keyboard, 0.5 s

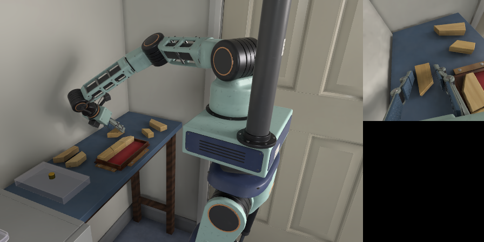R -292 583 1170, 30 71 64, 91 0 -42, 55. Base. Camera 625, 1 42 91, 100 -2 0

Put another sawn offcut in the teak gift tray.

> f2 x27
